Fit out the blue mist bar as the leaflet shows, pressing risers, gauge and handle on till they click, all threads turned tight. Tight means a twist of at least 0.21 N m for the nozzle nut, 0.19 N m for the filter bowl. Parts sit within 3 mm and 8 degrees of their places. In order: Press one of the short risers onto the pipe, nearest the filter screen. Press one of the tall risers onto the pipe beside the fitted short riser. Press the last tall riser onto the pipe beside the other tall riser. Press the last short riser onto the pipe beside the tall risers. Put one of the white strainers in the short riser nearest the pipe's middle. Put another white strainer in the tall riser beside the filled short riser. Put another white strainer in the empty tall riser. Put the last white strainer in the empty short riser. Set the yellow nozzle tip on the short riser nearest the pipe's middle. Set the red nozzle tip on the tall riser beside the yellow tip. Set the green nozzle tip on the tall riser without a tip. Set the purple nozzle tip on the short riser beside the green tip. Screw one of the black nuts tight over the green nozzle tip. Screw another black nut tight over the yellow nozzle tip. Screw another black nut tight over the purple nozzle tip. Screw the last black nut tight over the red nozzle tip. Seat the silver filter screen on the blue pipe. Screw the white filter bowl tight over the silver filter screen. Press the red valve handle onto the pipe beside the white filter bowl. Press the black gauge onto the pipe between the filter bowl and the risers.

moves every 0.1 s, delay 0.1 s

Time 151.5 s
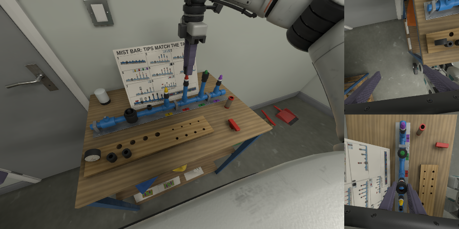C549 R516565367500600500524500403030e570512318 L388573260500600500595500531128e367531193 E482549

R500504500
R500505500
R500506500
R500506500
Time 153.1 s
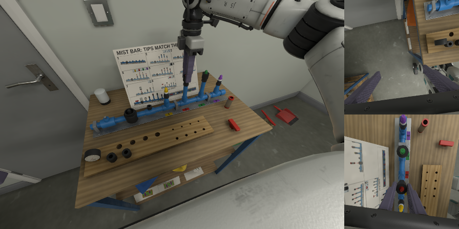C549 R516574367500600500524500403030e572516318 L388573260500600500595500531128e367531193 E482549

R500505500
R500505500
R500507500
R500500500
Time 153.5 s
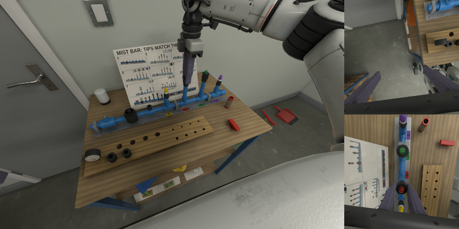C549 R516575367500600500524500403030e573517319 L388573260500600500595500531128e367531193 E482549

hold
hold
hold
hold
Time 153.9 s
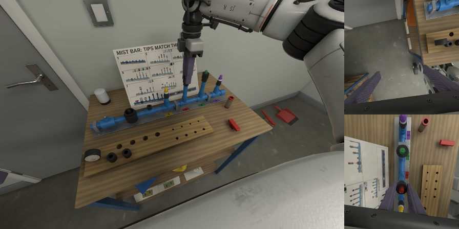C549 R516575367500600500524500403030e573517319 L388573260500600500595500531128e367531193 E482549

hold
R500491501
R500482500
R500475499
R498473499
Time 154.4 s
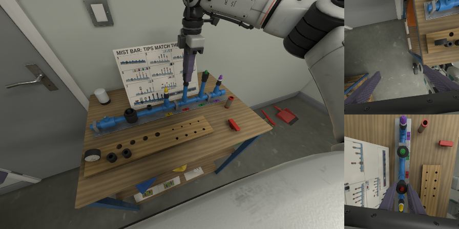C549 R516568367500600500524500403030e572514318 L388573260500600500595500531128e367531193 E482549

R491477497
R481485493
R469496489
R461507485
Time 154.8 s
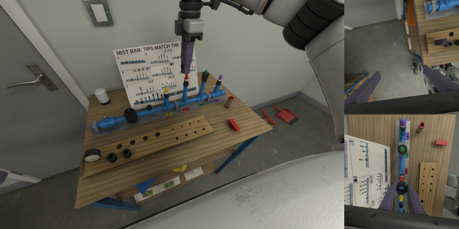C549 R508562364500600500524500403030e564511318 L388573260500600500595500531128e367531193 E482549

R460519485
R465527487
R479529492
R491525497
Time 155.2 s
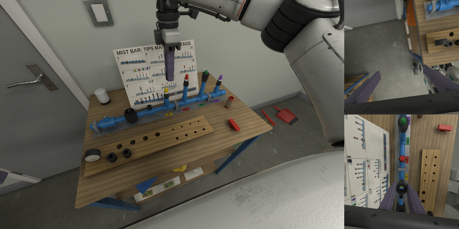C549 R493572359501600500524500403030e556515319 L388573260500600500595500531128e368531193 E482549

R497515499
hold
hold
hold
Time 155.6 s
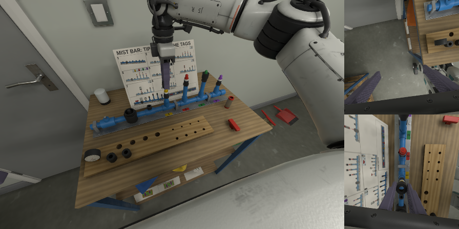C549 R492576358500600500524500403030e557517320 L388573260500600500595500531128e367531193 E482549

R500501500
R501502500
R501504500
R500505500
R500505500
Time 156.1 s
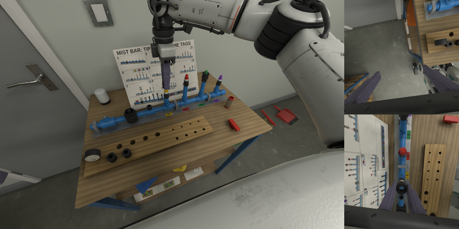C549 R493577358500600500524500403030e557517320 L388573260500600500595500531128e367531193 E482549

R500505500
R500506500
R500506500
R500506500
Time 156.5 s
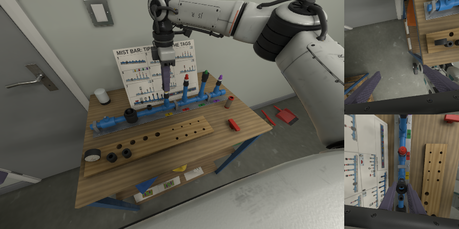C549 R493580358500600500524500403030e557518320 L388573260500600500595500531128e367531193 E482549

R500505500
R500505500
R500505500
R500506500
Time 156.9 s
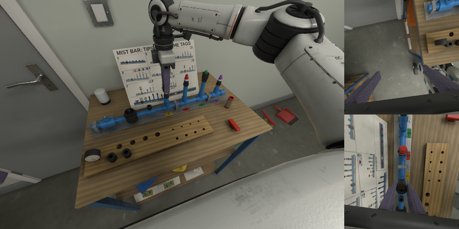C549 R493582358500600500524500403030e557520321 L388573260500600500595500531128e367531193 E482549

R500506500
R500505500
R500505500
R500506500
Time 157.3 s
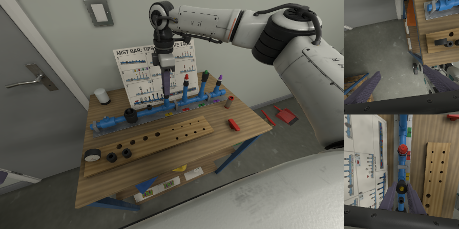C549 R493585358500600500524500403030e558521321 L388573260500600500595500531128e367531193 E482549

R500506500
R500507500
R500500500
hold
